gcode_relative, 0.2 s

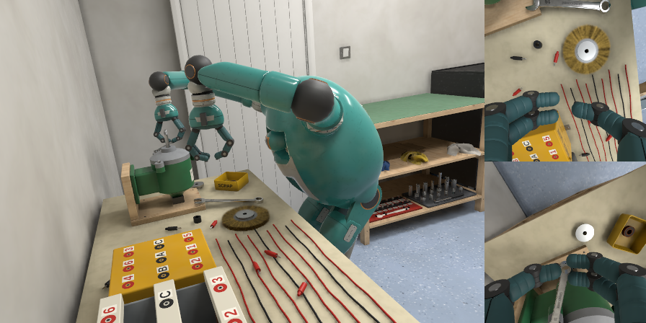R 509 -168 984, -2 15 -99, -92 39 8, 6, tips 0 -13 129, 12 9 130, -12 10 131. L 456 280 1018, 0 0 -100, -92 38 0, 14, tips 0 16 130, 12 -15 131, -12 -15 131. Base. Camera 638 1173 1282, -27 -92 -29, -94 32 -12

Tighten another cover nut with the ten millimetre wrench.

T1 G91 G1 X-1.0 Y-0.1 Z0.1 A0.0 B-0.3 C-0.7 S0.0
T1 M100 (thumb) 0.0 1.2 -0.3
T1 M100 (middle) 0.0 -1.7 0.1
T2 G91 G1 X0.0 Y0.0 Z0.0 A0.0 B0.0 C0.0 S13.6
